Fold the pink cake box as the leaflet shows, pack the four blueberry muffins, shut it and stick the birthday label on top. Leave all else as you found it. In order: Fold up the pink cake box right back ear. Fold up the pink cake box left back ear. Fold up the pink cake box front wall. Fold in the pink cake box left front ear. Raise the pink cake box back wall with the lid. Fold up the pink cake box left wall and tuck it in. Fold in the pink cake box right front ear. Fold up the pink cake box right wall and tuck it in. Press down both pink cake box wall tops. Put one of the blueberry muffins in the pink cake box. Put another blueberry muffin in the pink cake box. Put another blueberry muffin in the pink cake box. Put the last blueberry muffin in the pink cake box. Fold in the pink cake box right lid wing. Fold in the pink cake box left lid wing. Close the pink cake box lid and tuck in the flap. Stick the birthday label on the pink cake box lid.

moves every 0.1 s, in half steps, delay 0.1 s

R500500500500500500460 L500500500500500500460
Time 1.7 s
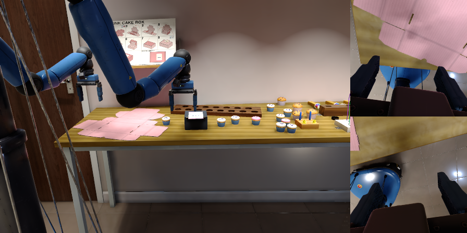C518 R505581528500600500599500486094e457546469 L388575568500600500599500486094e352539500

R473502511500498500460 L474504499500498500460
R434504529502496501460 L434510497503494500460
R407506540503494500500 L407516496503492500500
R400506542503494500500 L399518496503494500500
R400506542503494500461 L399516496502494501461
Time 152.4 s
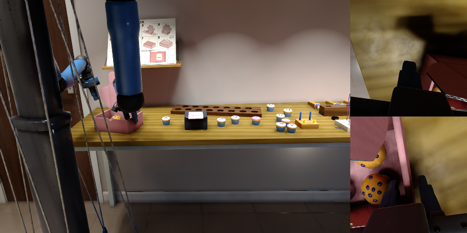C518 R438607569510595529594500467034e456553475 L382587624521598503593481467000e359545543

L541500510494500498500
hold
hold
R498500499500500500466
hold
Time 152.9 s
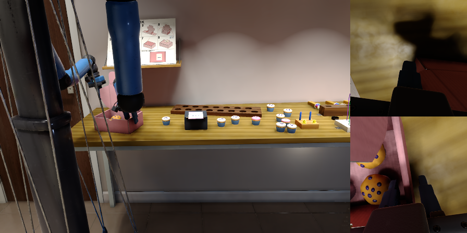C518 R438607569510595529594500467034e456553475 L386587625522597501592479468000e361544546

hold
L503500500
hold
hold
L498500496
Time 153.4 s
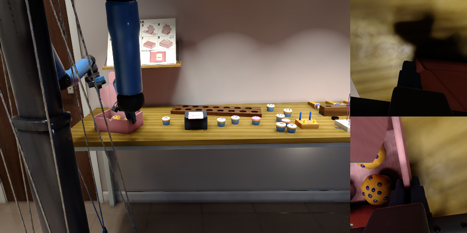C518 R438607569510595529594501466013e456553475 L386587625522597501592479468000e361544546

R501506498 L492500475504500498500
R500512497 L488500451508498496500
R501518496 L490500440511498493500
R501524496 L496500442512496492500
R502526494 L504500446513496490500
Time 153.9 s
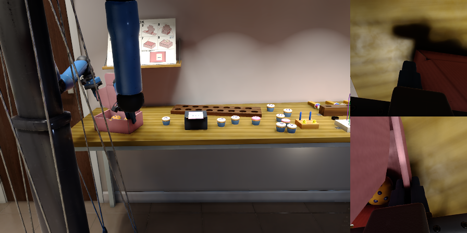C518 R438607569510595530594501467013e456553475 L383587613527596510592478468000e358550531

L515498448516496493500
L527498455518496497500
L541496464519496505500
L550494474520498514500
L554492485520500519500
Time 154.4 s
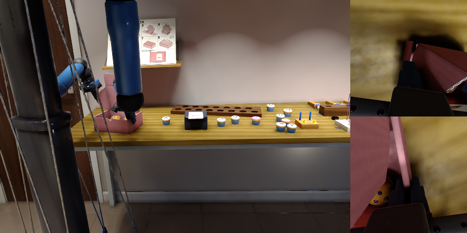C518 R438607569510595530594501467013e456553475 L393586601523593529594488467000e356553511

L558494493519498518500
L560496500517498514500
L561498514515500507500
L559498529513502500500
L545498530
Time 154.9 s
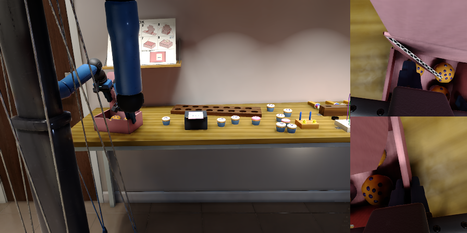C518 R438607569510595530594501467013e456553475 L408584603515589543594500467000e358553512

L528500526
L512502517
L505500509
hold
hold
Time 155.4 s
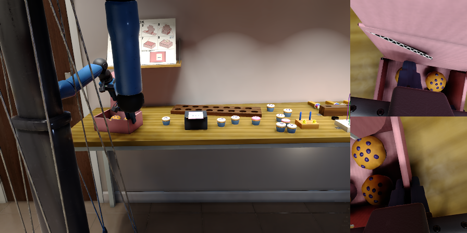C518 R438607569510595530594501466013e456553475 L410584606515589543594500467000e361552515

L501502506
hold
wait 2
L503502505
hold
hold
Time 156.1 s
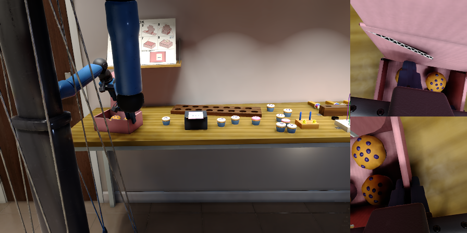C518 R438607569510595530594501466013e456553475 L410584606515589543594500467000e361552516

hold
L502500504
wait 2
L502502504
L497502497
L472502471500502500500
L445502444499504502500
L427500434497504503500
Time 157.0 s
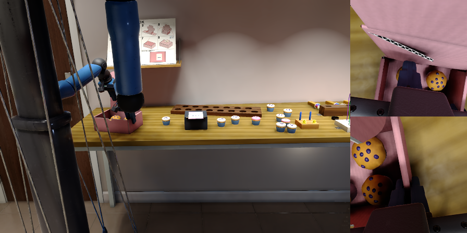C518 R438607569510595530594501466013e456553475 L406584602515589543594500466000e356553509

R502524494496500499517 L428496443499506504540
R499512494 L460486464506514508540
R495502493498502499500 L497476487515524510540
R495498493 L518470500519528511540
L524468502521528512536
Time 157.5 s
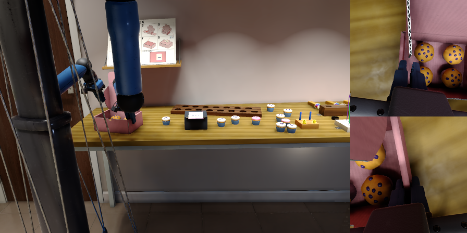C518 R437607569510595529594500465020e456553475 L396580591516587546588509453023e349552497

R498496499 L527466502522526511500
R498490499 L526466503522526511500
R502456501499500502500 L526468503519528511500
R509424502499500504470 L529468503519528511500
R529434509500500516500 L529468503522528511500
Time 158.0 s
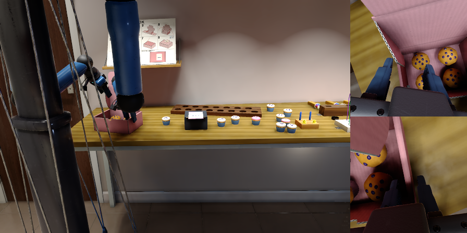C518 R437600568510595529594501466030e456553476 L403571592521579558571528436052e348552496

R551466514498498527500 L527468505522528511500
R563490518497498534500 L527468502521526509500
R562502523496498536500 L527468502521526509500
R553512534497496534500 L529468503519528511500
R541520545497496534500 L529468503519528511500
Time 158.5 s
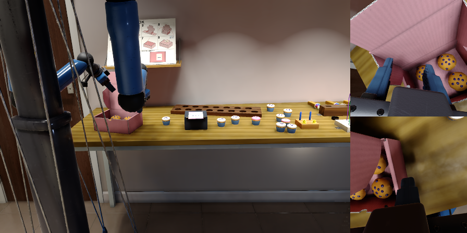C518 R451594573482595527591526467000e458553480 L411562593530568567550549428052e347552496

R526528556497496534500 L529468503522526511500
R514532564499494536500 L527468502522526511500
R509534570500492534500 L528468500521528509500
R505534569500494534500 L528468500519528511500
R486538564502496533500 L528466500519528511500
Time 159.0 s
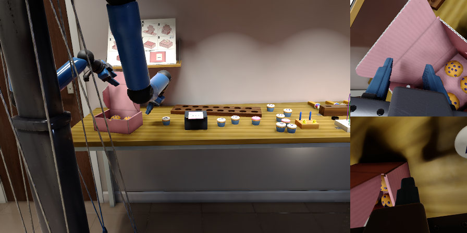C518 R457603592447582524577558472000e466548502 L419552593542557570522569431052e347552497

R460542555504496529500 L528466500521528509500
R433542540505498525500 L528468500522528511500
R421538526506500518500 L528468500522526511500
R446526512504500508500 L530466502521526509500
L535466505521528509500
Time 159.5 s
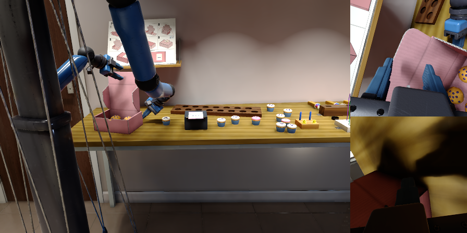C518 R443613602431568525564573476000e467541516 L428543593555548568498582443052e349553500

R497502497500500500500 L547466518519528511500
L561468533518524510500
L569476552510514506500
L565486559
L539492540
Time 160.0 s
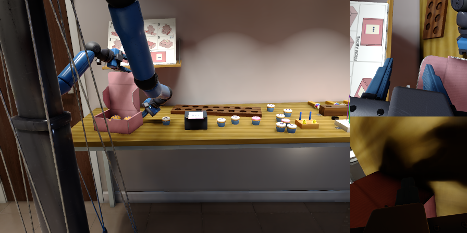C518 R443613602431568525564573476000e467541515 L444536604563544564483588456052e362552515

L513496513
L498498499501500498500
hold
hold
R497500495500498500500 L501514506
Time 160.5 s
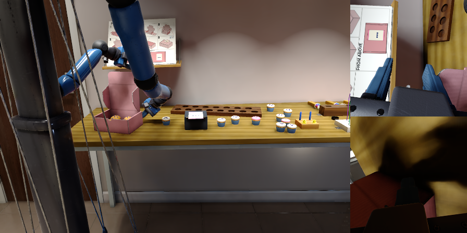C518 R442613602431568525564573476000e467541515 L445535606563543564484588456052e364552517

R495500491 L501526508500498500500
R496502492500498500500 L493522489
R497500497 L487508466
L483504455
L482506453
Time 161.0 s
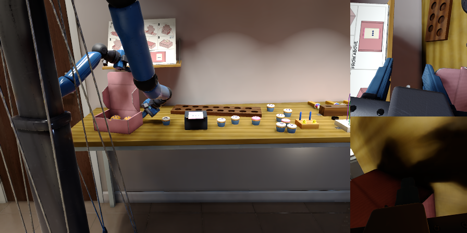C518 R442613600431568524564573477000e466542514 L443539601563543565484589456052e359553511

L483510455
L485516456
L486526460497500500500
R500500500 L487538466
L487552466
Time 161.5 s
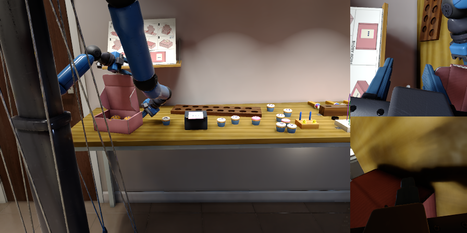C518 R441613600431568525564573477000e466542514 L439542589563543565485589456051e350553502

L487564463499500502500
L487560463
L485554456
L483554452
L483554455
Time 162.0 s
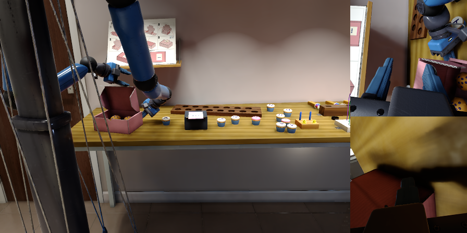C518 R442614601431568524564573477000e466542514 L435555579563544565484588456052e336550492

L487560463499500502497
L490566468496500502494
L491568474493500502500
L492566478493500502500
L494564482495500503500
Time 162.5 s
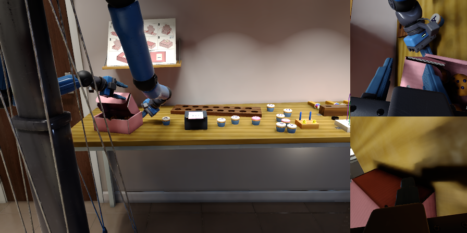C518 R442613600431568524564573477000e466542514 L432573569562546563484586453046e327547489

L496560486492500504496
L498556490489500504500
L498550493488500505500
L498546496488500505500
L500540497488500505500
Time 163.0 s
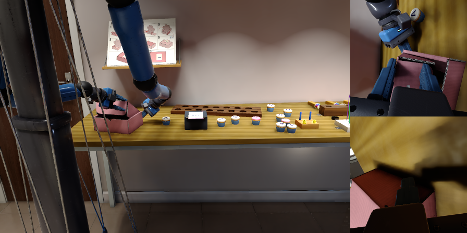C518 R442613600431568525564573477000e466542514 L430586566561554558480581445042e327547489

L500534497488500505500
L500528497489500504500
L496520492486500504500
L496512486485500506500
L494518485488500505500
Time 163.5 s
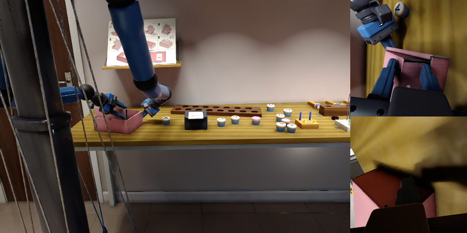C518 R442613600431568524564573477000e466542514 L430592563558563551477573436042e329547490

L494532482489500504500
L493538484
L495538488
L498532493
L500524497
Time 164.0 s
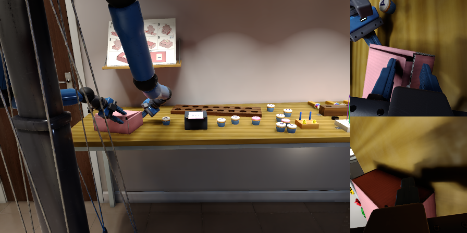C518 R442613600431568524564573477000e466542514 L428601560557567548476570432042e328547490

L500514500
hold
hold
R526474506498500493500 L488460490
R553448508496500486500 L474424484498498499500
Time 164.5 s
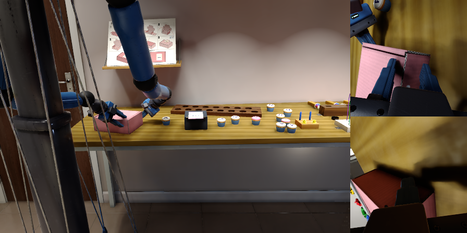C518 R442613600431569524565573477000e467542514 L428602560557567548476569432042e327547489

R559436495497496479500 L458426494493490499500
R554440480501492474530 L450446510487480497500
R540454474509488474500 L451470519484472497500
R525472474516484474500 L453488518481470497500
R515484476519480474500 L456496518480468496500
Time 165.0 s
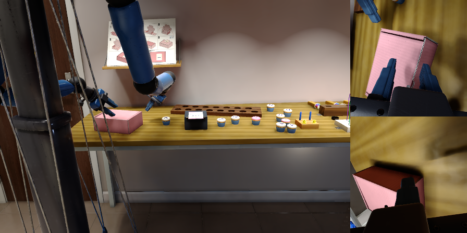C518 R456598596448582523582556486009e466546506 L415587561549572549491561421042e324544481

R509488479520478475500 L457500517480468496500
R508490481519478477500 L457500517481470497500
R507492480521478478500 L457498517481468497500
R507492480521478478500 L459498515480468496500
R507490480521478478500 L459498515480470496500
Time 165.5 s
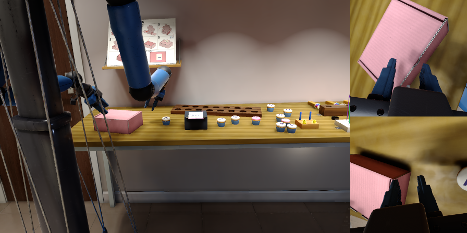C518 R459595591460587530592538511030e463550495 L404587565538579548516546413042e330544477

R505490481521480478500 L457498514481470497500
R505490481519480477500 L457498514481468497500
R508490481519480477500 L459498515481468497500
R508490481521478478500 L459498515480470496500
R505490481522478477500 L457498514480470496500
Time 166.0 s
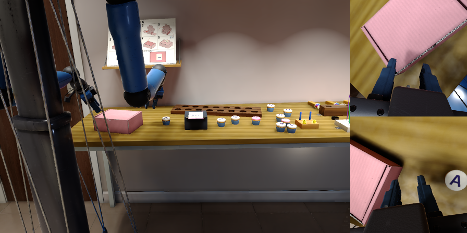C518 R461592586473588540593514534030e460552484 L393587569528586543543529414042e339546476

R505488481522480477500 L459498512481468497500
R505488481521480478500 L459498512481468497500
R505488481521478478500 L460498514480470496500
R505488481521478478500 L460500514480470496500
R507488482519480477500 L457498514480468499500
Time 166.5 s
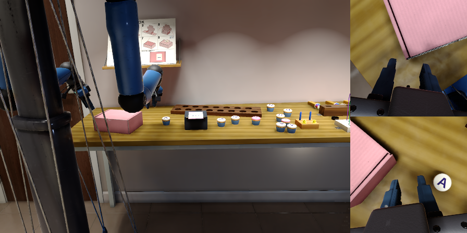C518 R462589580482582554582482554030e457553471 L380586574519593531569510429042e348549480

R507488482519480477500 L459498512478468498500
R505488481521480478500 L464498512481472497500
R505486481522480477500 L478498508488482498500
R503486481522478477500 L492498501
R504486480521478478500
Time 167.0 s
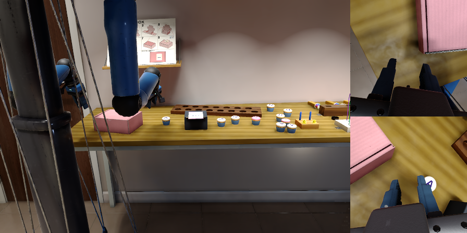C518 R464585575488574566563454563030e454552459 L373586576516596522583499443042e352551487

R504486480521480478500 L500500500
R504486480521480478500
R503488481521478478500
R504486483522478477500
R503486481522480477500
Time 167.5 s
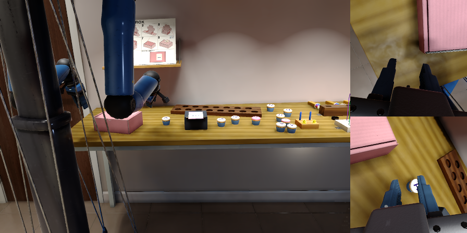C518 R465581570488562577538431562030e450549447 L373586576516596522582500443042e352551487

R502486478521480478500
R503486481519480480500
R502492488512488486500
hold
hold
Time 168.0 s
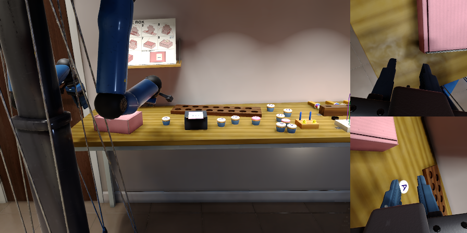C518 R465579566486554583519419556030e446547442 L373586576516596522582500443042e352551487

hold
hold
R500498500
B499496500
B499488500
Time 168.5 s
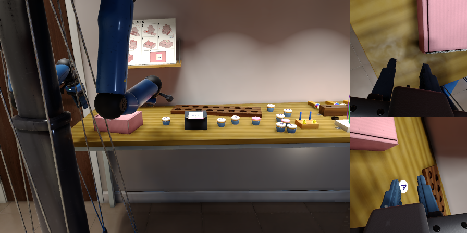C518 R466579566486554583519419556030e447547442 L373586576516596522582499443042e353551487

B498478500
B497470500
B495463500
B495457500
B494453500
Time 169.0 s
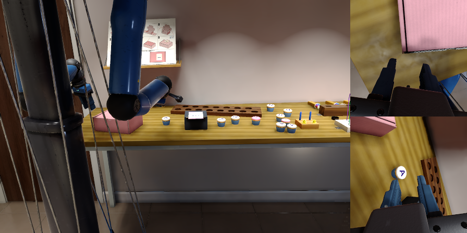C518 R481579559486554583520419556030e462547434 L389586569516596522582500443042e368551479

B494450500
B494450500
B495450500
B495452500
B495455500
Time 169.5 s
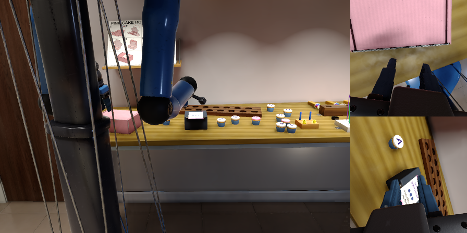C518 R506579546486554583520419556030e487547422 L414586556516596522582500443042e393551467

B495461500
B496467500
B497474500
B498483500
B499492500
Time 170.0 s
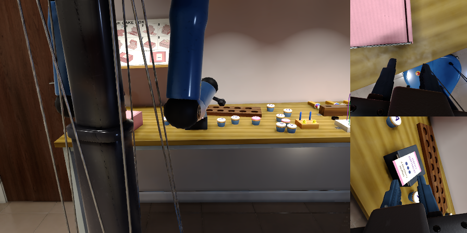C518 R522579539486554583520419556030e503547415 L430586549515596522582500443042e408551460

hold
hold
hold
R500500500
hold
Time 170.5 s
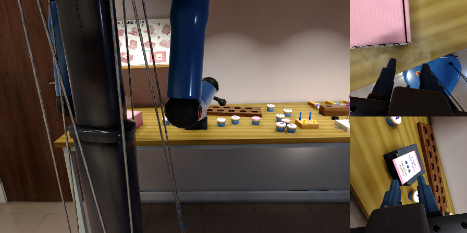C518 R521579539486554583519419556030e503547415 L429586549516596522582500443042e409551460

hold
hold
hold
hold
R513514513507490498500
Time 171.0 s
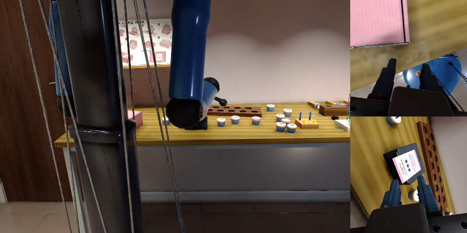C518 R522579539486554583520419556030e503547415 L429586549516596522582500443042e409551460

R528528526515480497500
R536532532518476497500
R536530532518476497500
R534530531518476497500
R529528527517476496500
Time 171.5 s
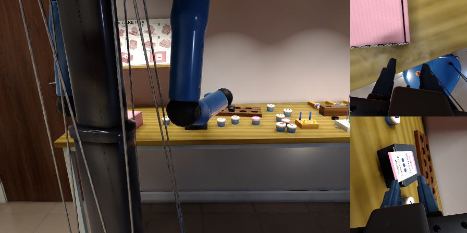C518 R531588548467540586505410543030e504551431 L429586549516596522582500443042e409551460

R518516515511486496500
R506504505504496498500
hold
hold
hold
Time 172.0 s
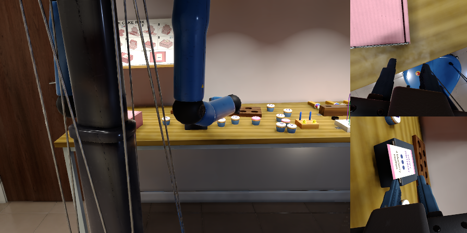C518 R533589549464537586502409540030e507552436 L429586549516596522582500443042e409551460

hold
hold
R501502498
hold
hold
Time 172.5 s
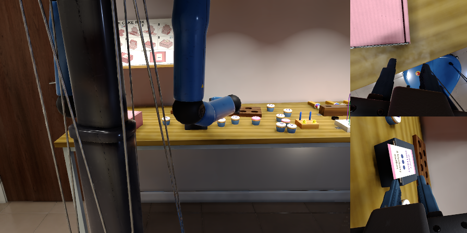C518 R533590549464537586502409541030e507552436 L429586549516596522582500443042e409551460

hold
R469528500
R439554501500498500500
R443552518
R465534539
R484518541
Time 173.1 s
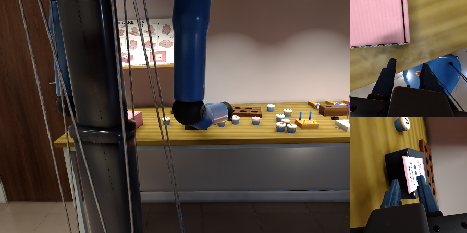C518 R522599553464537586502409540030e509552436 L429586549516596522582500443042e409551460

R497506531
R502500517
hold
hold
R500498497500500500470
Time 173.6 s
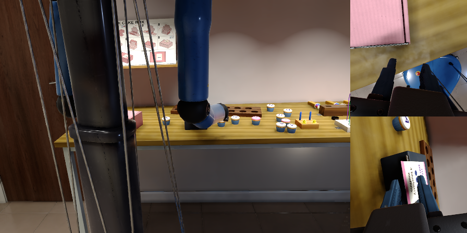C518 R522600558464537585502409541030e511553439 L429586549516596522582500443042e409551460

hold
hold
hold
hold
hold
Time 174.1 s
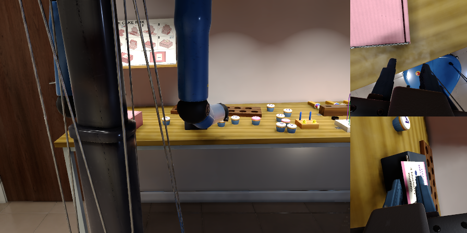C518 R522600558464537585502409541010e511553439 L429586549516596522582500443042e409551460

hold
hold
R500514497
R499502492
R498484483
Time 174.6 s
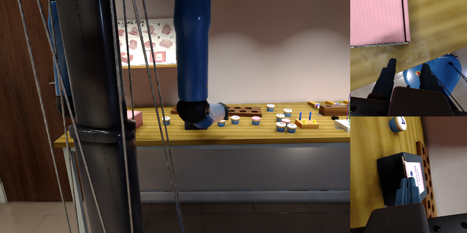C518 R522598558464535586502408538000e511553438 L429586549516596522582500443042e409551460

R496454461
R498426443
R494416438
R486418444500502500500
R460436470501508498500
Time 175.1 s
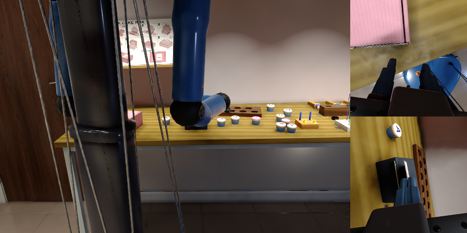C518 R521582546464537586502409541000e503550425 L429586549516596522582500443042e409551460

R434456495503512500500
R420478512504514501500
R421494520504516501500
R432498519506514499500
R445498516504510498500
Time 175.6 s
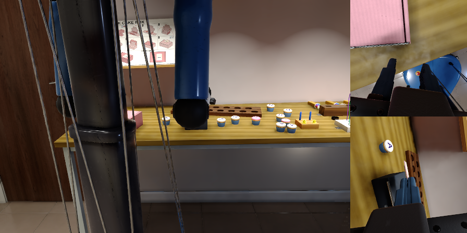C518 R501574547477535591507407537000e513548414 L429586549516596522582500443042e409551460

R453500516503508500500
R454500514502508501500
R454500514502510501500
R453500516503510500500
R453500516503510500500
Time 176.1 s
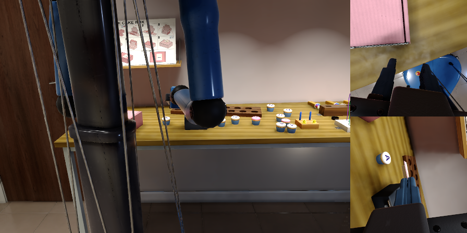C518 R490574550484533593509407535000e522549420 L429586549516596522582500443042e409551460

R454500514503510500500
R468498510
R486498504500504500500
R499500502500502500500
hold
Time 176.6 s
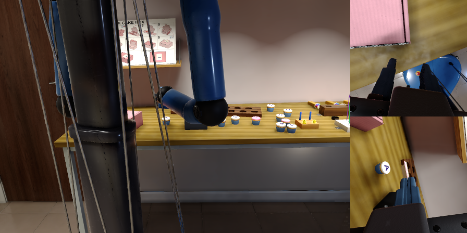C518 R481574553489531594511406533000e523551426 L429586549516596522582500443042e409551460

hold
B500502500
B500509500
B500518500
B501528500
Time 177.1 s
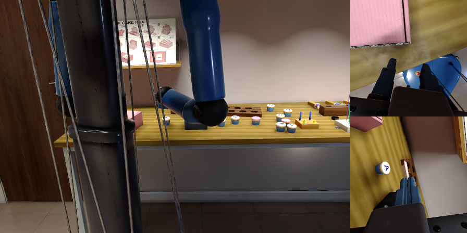C518 R480574554489531594511406532000e519551427 L428586550515596522582500443042e405551461

B501536500
B501543500
B501547500
B501551500
B501553500
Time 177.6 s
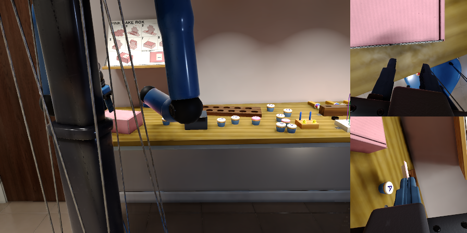C518 R455574563489531594511406532000e497551436 L404586559516596522582500443042e383551469

B501554500
B501553501
B501551501
B501547500
B501542500
